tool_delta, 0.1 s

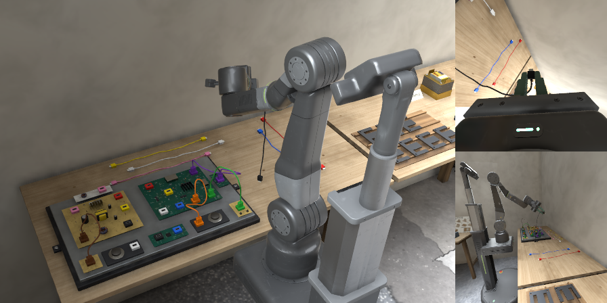R 85 865 1460, 26 57 78, -6 -79 60, 15. Base. Camera 1206, 1 61 80, 100 -2 0

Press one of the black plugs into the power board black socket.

R537505491501506482485 B500500500
